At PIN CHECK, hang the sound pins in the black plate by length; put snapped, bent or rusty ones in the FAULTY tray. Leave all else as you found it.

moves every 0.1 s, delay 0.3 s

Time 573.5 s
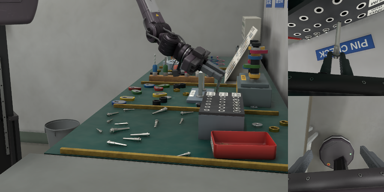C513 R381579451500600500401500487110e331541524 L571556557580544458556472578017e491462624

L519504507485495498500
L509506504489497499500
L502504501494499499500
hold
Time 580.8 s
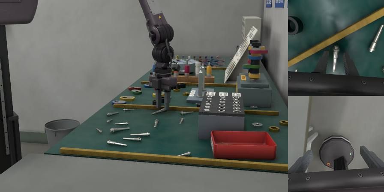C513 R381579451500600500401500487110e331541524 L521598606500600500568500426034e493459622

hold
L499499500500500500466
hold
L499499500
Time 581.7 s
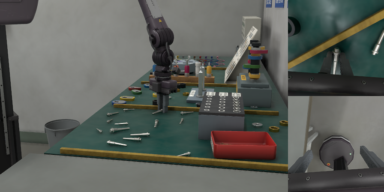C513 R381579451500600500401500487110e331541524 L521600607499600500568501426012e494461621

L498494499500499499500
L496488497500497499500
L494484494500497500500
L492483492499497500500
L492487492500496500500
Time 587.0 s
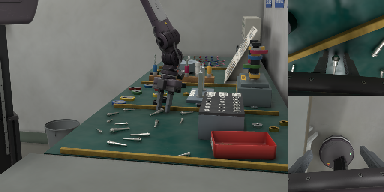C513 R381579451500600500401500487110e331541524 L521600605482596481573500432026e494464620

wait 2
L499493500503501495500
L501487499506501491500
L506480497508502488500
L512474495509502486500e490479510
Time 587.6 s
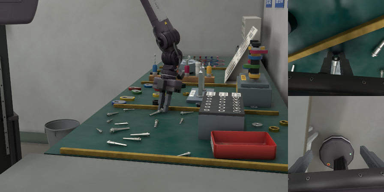C513 R381579451500600500401500487110e331541524 L521600605482596481573500432017e494464620

L519470491510502485500
L525468488510503485500
L529469487511503485500
L531471486511502485500
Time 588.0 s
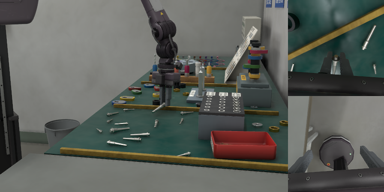C513 R381579451500600500401500487110e331541524 L526590603502600494571495430017e490453624

L533473484511502485500
L534474484511503485500
L533475484511503486500
L534476484511502486500
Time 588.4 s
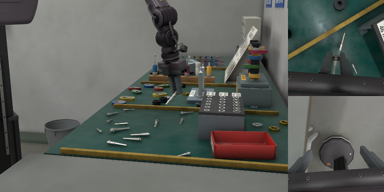C513 R381579451500600500401500487110e331541524 L537578598522597508567491426017e489451625

L535477483512502485500
L535478483512502485500
L536480483512502485500
L536481483512502485500
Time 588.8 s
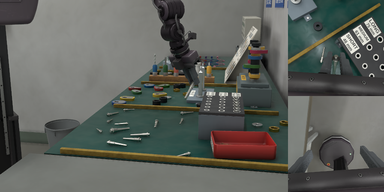C513 R381579451500600500401500487110e331541524 L555566590546586524561490421017e493459621

L537483482512501485500
L537486482512501486500
L533491484513502486500
L528497487512502486500
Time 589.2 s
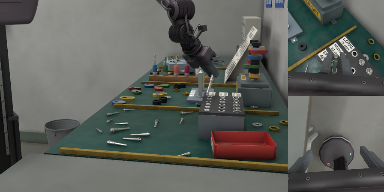C513 R381579451500600500401500487110e331541524 L570559583562570535557492418017e497468615

L517503491510501487500
L507507496508501490500
L501504499505501494500
L499500501
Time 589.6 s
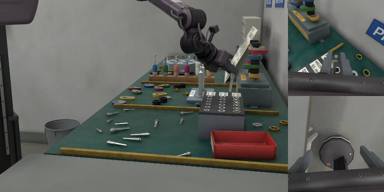C513 R381579450500600500401500487110e331541524 L586556575576546546554496416017e500482603

hold
hold
L498502500
L498506500e501502493
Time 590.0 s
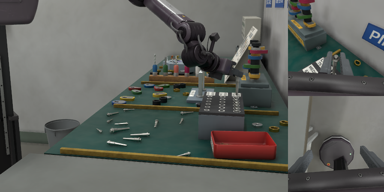C513 R381579451500600500401500487110e331541525 L587558574579537549553498415017e500484601

L497511500
L497513500
L497515500
L498515500
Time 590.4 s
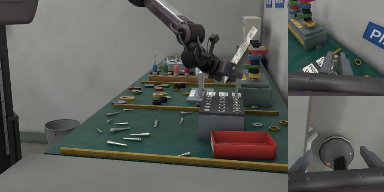C513 R381579451500600500401500487110e331540524 L587559574579537548553498415017e501485600

L498515500
L498515499
L497514500
L497512500
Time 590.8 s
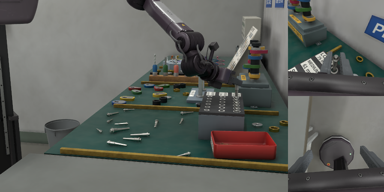C513 R381579451500600500401500487110e331540525 L587567574579537548553498415017e500489597

L498509500
L498506500499500500510
L498502500499500500508
hold
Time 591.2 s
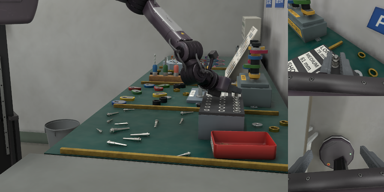C513 R381579451500600500401500487110e331540525 L587573574579537549553498415017e500491595

hold
hold
L499498501
hold
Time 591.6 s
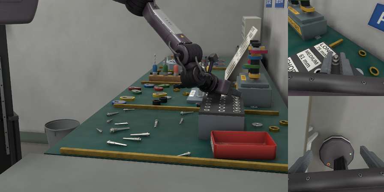C513 R381579451500600500401500487110e331540525 L587575574579538548553497415017e500492594

hold
hold
hold
hold
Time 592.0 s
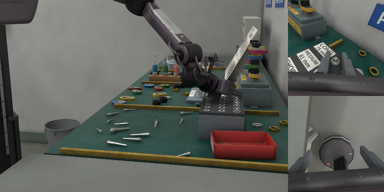C513 R381579451500600500401500487110e331540525 L587575574579538548553497415025e500492594

hold
hold
L497498500
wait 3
L498494501498500504500
L496489502495500509500
L488484506493500512500
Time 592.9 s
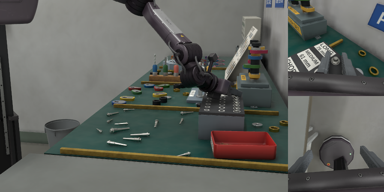C513 R381579451500600500401500487110e331540525 L586575574579538548553497415025e500492594

L478482508492500513506
L470488512491500514500
L464496514491500514500
L461503515492500514500
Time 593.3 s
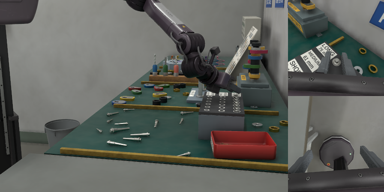C513 R381579450500600500401500487110e331540525 L584571575574549545553498415025e500487600

L461508515492499514500
L461512515491499515500
L462515515491500515500
L463517515491500515500
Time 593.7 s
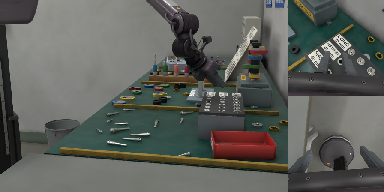C513 R381579451500600500401500487110e331540524 L568569581560571536553498415031e498473613

L464519515491500515500
L466521514491500514500
L469523513491500514500
L474524510492500514500
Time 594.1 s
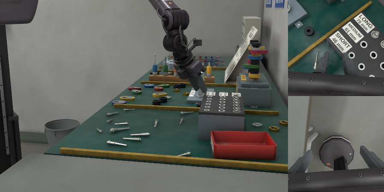C513 R381579451500600500401500487110e331540524 L554575587545585527554499416031e496465617

L479523508492500514500
L487519505492500513500
L494513503494500510500
L497506501496500505500
